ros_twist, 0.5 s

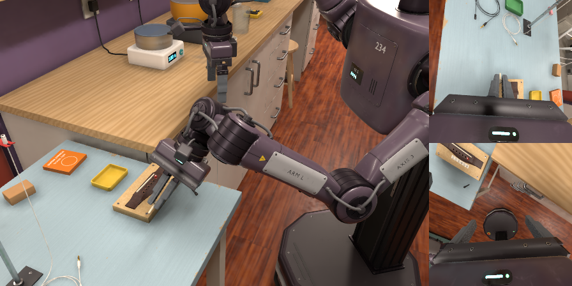R 510 -41 208, 0 0 -100, 0 -100 0, 110. L 684 188 76, 59 17 -79, 71 -58 40, 6. Camera 676 731 600, -17 -80 -58, -98 20 0

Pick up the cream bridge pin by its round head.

right_twist: {linear: {x: 0.000, y: 0.000, z: 0.000}, angular: {x: 0.00, y: 0.00, z: 0.00}}
right_gripper: {position: 0.110}
left_twist: {linear: {x: 0.010, y: -0.060, z: 0.007}, angular: {x: -0.49, y: 0.22, z: 0.48}}
left_gripper: {position: 0.000}
